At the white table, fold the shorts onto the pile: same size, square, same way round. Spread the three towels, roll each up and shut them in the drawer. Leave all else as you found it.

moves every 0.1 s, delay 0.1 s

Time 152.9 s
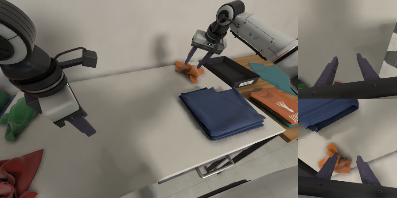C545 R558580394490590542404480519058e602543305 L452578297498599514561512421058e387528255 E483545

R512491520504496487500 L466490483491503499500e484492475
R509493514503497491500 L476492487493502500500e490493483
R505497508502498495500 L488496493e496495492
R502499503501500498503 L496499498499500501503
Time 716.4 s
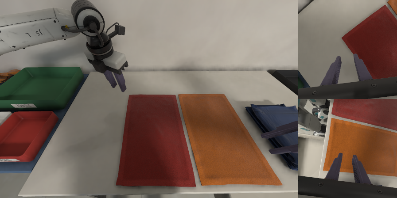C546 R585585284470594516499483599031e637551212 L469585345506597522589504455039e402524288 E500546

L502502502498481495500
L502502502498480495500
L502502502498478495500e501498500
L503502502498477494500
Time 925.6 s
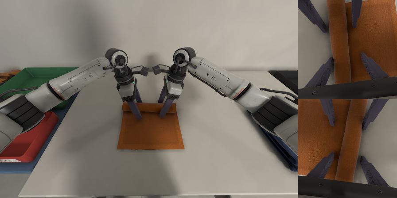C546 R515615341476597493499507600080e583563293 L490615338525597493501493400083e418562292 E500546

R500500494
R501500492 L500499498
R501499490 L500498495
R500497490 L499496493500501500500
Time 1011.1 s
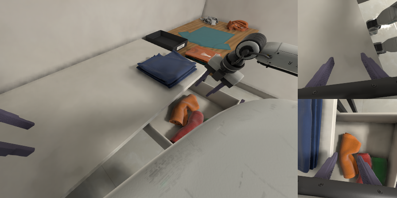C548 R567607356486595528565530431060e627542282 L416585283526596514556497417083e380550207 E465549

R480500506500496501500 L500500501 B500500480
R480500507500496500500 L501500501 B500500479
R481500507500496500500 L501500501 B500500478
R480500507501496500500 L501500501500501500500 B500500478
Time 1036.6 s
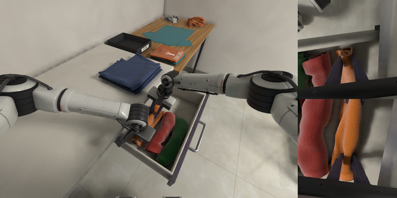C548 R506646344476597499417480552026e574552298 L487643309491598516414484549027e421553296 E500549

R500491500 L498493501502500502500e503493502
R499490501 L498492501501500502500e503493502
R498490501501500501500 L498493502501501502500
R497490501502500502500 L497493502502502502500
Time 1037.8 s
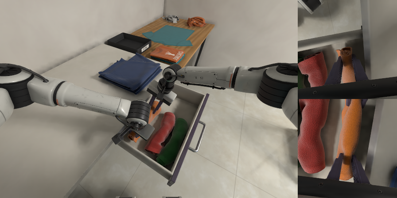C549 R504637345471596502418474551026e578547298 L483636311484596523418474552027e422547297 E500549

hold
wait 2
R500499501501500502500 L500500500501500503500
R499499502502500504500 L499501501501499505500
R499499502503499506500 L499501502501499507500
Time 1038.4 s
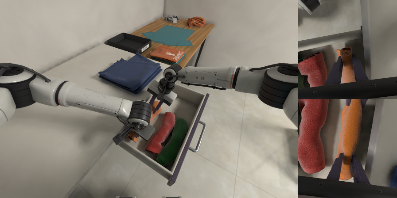C549 R504636345469595503419472551026e579548298 L483636311482595523419472551027e424547298 E500549

R498499502504499507500 L497502503502499508500
R498500502505500507500 L498502502502499509500
R498500502505500507500 L498502502502499509500
R498500501504500507500 L498502501502499509500
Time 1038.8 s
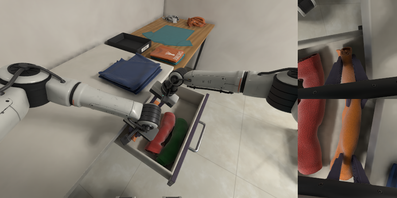C549 R503636346460591509422461549026e584549296 L482637312470592525422461549027e431548299 E500549

R498500501504500507500 L498503501503498508500
R498501501505500508500 L499504501503499508500
R499502501505500508500 L499505501503499508500
R499502501504500506500 L499504501503499507500
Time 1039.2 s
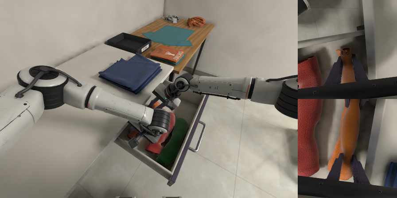C549 R502637347450585515427449545026e590552293 L481639313458586528427449546027e440550299 E500549

R499501500503500504500 L499503500502499505500
R500501500 L499502500
hold
hold
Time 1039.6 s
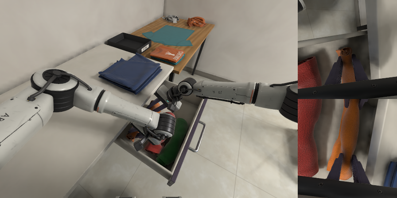C549 R502637347446582518430444544026e594555291 L481640313452583529430444544027e445552299 E500549

hold
R500498500500500500496 L500498500500500500497
R501496499500500499500 L501497500
R502494499499500499500 L501495499
R502493499499500499500 L501494499
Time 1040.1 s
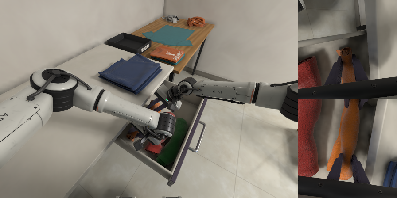C549 R502637347446582518429444544023e594554291 L481639313453583529430444544027e445551299 E500549

R501492499499500499500 L500493500500500499500
R501492499499500498500 L500493500
R501492499499500498500 L501494499499500500500
R501493499 L502494499499500500500
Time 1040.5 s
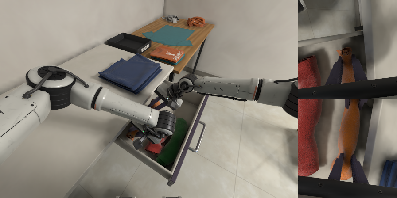C549 R503633346448584516428447545023e594552292 L481637313453583529429445544025e444550299 E500549

R501494499499500499500 L501495499
R501495499 L500496500
L500498500
hold
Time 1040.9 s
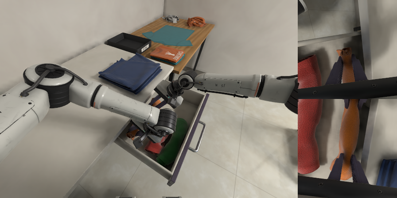C549 R503631346449585515427448545023e594549292 L482634313454584529429445544025e444548299 E500549

hold
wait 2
R500502500 L500503500
R501504500 L500506500
R501507499 L501508499
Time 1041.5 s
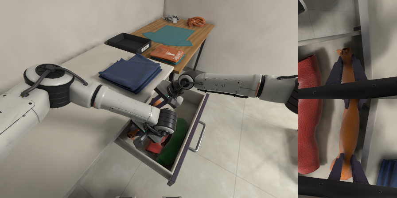C549 R503631346449585515427448545023e594550292 L482635313453584529429445544025e444549299 E500549

R501508499 L502508499
R502508499 L502508499500500499500
R503507498499500499500 L502508499
R504507498 L502508499499500499500
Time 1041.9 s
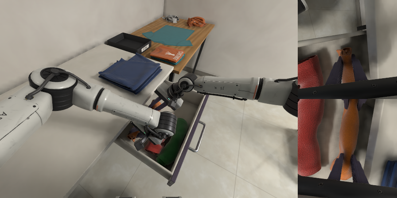C549 R504634345449585515427449545023e594551292 L482639312454584529429446544025e445551299 E500549

R505507497499500498500 L503507498499500498500
R506508497499500498500 L504506497499500498500
R505507497499500498500 L504506497499500498500
R505507497498500497500 L505505497498500496500
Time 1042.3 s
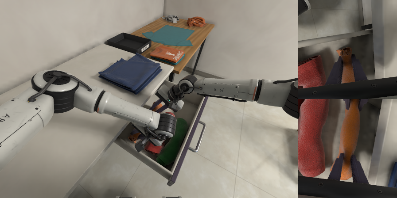C549 R506638344452586514426451546023e594552292 L484642311456585528427448545025e445552298 E500549

R505507497498500496500 L505505497498500495500
R504507497498500496500 L506505496498501495500
R505508497497500496500 L506505496498501495500
R505508497497500496500 L506504496497500494500
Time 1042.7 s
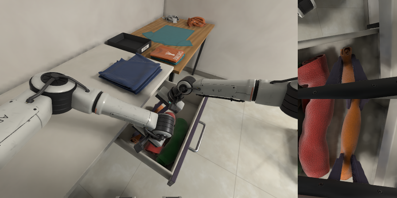C549 R508641343456589511423457548023e593552292 L486644310462589525425454547025e443554298 E500549

R504508497497500495500 L506504496497500493500
R504508497496500494500 L507505496496501492500
R504508498496500494500 L507505496496501492500
R504508498496500493500 L507504496496500492500
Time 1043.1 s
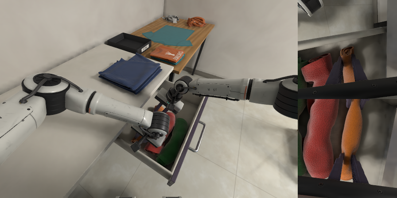C548 R510644342463593506421465550023e589552294 L489646308472594521421465550025e439554298 E500549

R504507498496500493500 L506504496496500492500
R503505498497500495500 L504503497497501493500
R502505499498500496500 L502502498498501494500
hold
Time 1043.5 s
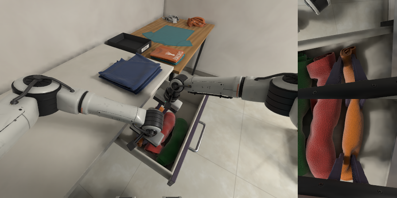C548 R511646341471596502418474551023e585552296 L491647307482597517418476551025e433555298 E500549

L501502499
hold
hold
R501504499499500499500
R500500500500500500500
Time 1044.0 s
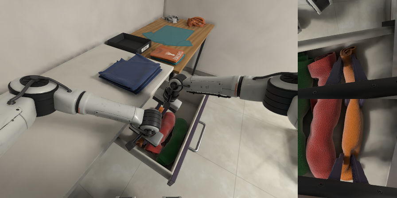C548 R511646341472596501418475551023e583552296 L491647307484597517417477552025e432555298 E500549

hold
hold
hold
R500500500500500500500
hold
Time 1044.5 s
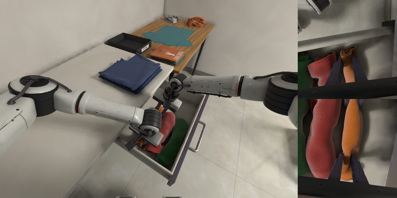C548 R511645341471596502418475551023e584551296 L491647307484597517417477552025e432555298 E500549

hold
hold
R500500500
hold
hold
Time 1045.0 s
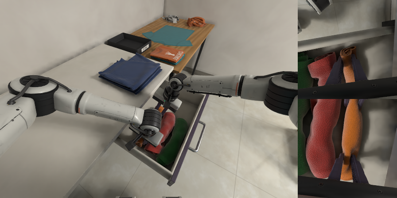C548 R511645341471596502418474551023e584551296 L491647307484597517417477552025e432555298 E500549

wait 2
R501505499499500499509 L500501500499500500507
R502507498498500498519 L500500500499499500517
R500505499 L499499500
R499502500499500499529 L498498501499500500527
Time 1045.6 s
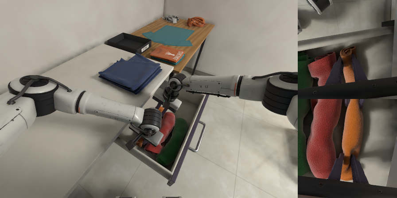C548 R511646341473596501418476551023e583552296 L491646307484597516417477551025e432555298 E500549

R498501501 L497498502
R496500502500500500516 L497498503500500500510
R496499502 L497498502
R496498502 L497499502
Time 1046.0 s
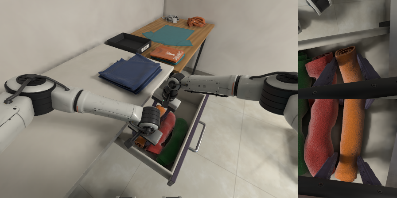C549 R510646341473596500418477552060e582552296 L490645307484597516417478552060e431554297 E500549

R497498502 L497499502
R497498502500500500476 L497498502500500500476
R499495501 L498495501
R500490500500500500497 L500491500
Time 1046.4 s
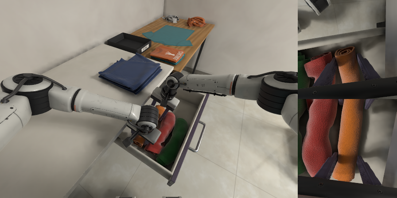C549 R509645342473596500417477552060e580552297 L489645308484597516417478551060e429554297 E500549

R501486499 L502486499
R502483499500500500526 L502483499500500500510
R503482499 L502482498500500500518
R503482498 L503482498
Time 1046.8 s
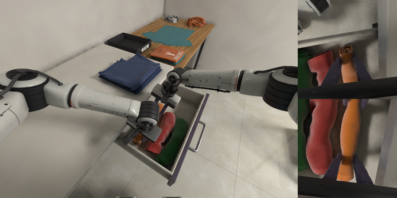C549 R510639342473596500418477552044e582549297 L489638308484597516417478552036e429551298 E500549

R504482499 L503482497
R505482499 L503483496
R505482499 L503483496
R505483499 L503483496
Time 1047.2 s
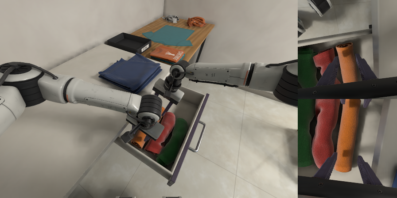C549 R512631341473596500417477552062e585544296 L491631306484597516417478551061e429547299 E500549

R505483500 L503483496
R505483499 L503482496
R505483499 L503483495
R505483499 L503483495
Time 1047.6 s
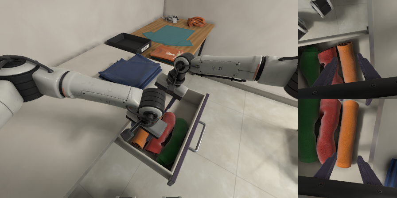C549 R514622341473596500418477552062e589539295 L492622304484597516417478552062e429543299 E500549

R505483500 L503483496
R505482500 L502483495
R506483500 L502482495
R505483500 L503483495
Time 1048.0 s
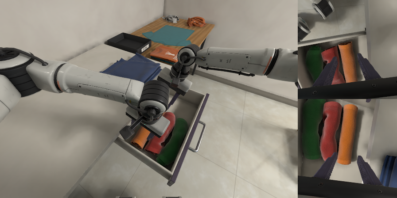C549 R516616341473596500418477552062e591536295 L493615302484597516417478552062e430540299 E500549

R504487500 L502487496
R503491500 L501491497
R502495500 L501495499
hold
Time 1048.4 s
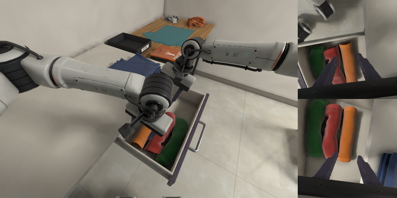C549 R518610341473596500418477552062e593534294 L494610301484597516417478551062e431537300 E500549

R500500500
hold
R501500499500500501500 L499499499500500500505
R508499494502500503500 L497495498500500499500
R516498488505500506495 L493490498499500498514
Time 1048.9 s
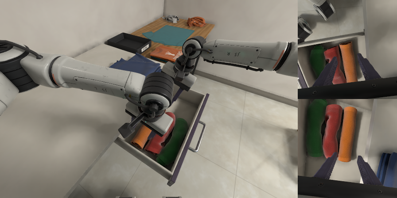C549 R518610340472596500418476551062e594534293 L494609300484597516417478552062e431536299 E500549

R524496483507501509500 L489485496499500498500
R529496478508501512493 L486481496500500498513
R531498476509500513500 L483481496500500498500
R531500476509500512492e547507450 L481482496499501497506
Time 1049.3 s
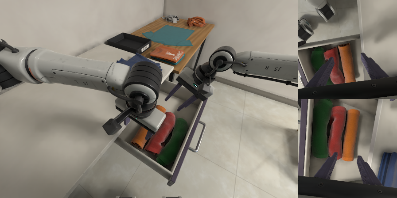C549 R529609332458590512423458548055e612535281 L489603299488598515417481552083e424534298 E500549

R532502477508500511500 L479482496498501497500
R533503477508500511497 L476482496498501498506
R533506477508501512500 L474484496498501498500
R532507477508501512500 L474484497498502498507
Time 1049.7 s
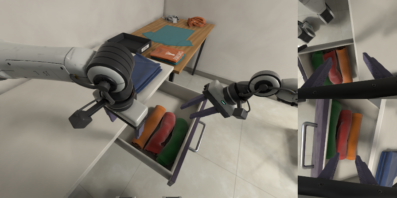C549 R545610321442577525434437541050e633540251 L477594297493599513417487554095e407530292 E500549

R531509477507500512500 L474485498498502498500
R530510478507500511495 L475487498498501498507e470494481
R530513480507501510500 L477490498498501498500
R528516481507500510500 L479491498498501498508
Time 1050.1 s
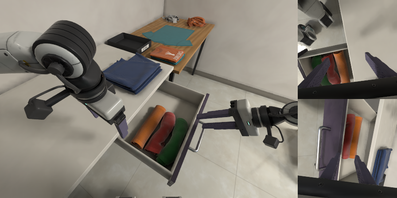C548 R558614312430563534446423534045e638540229 L467588296497599511418491556109e394528284 E500549

R526520483507500510500 L480492499498502498500
R524524484507500510496 L480492499498502498507
R520527486507500510500 L480493498498501498500
R515530490508500510500 L479494497498501498504
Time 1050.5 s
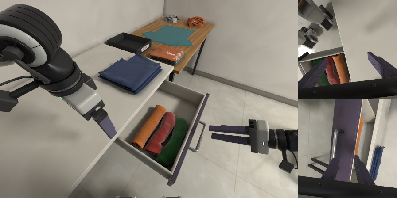C549 R568623305423551539457414528041e639539225 L459585295501600508419496558124e387528278 E500549

R510529495507501508500 L481496496498502498500
R506524498505501506500 L485497497498502498500
R502515499503500503500 L491498498
R501507500501500501500
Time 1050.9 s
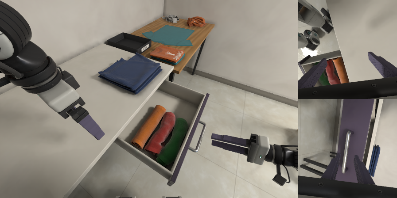C549 R572634303418538543468407520041e638545233 L452583294504600506420500560128e379530269 E500549

hold
L500500500
hold
hold
R495502502
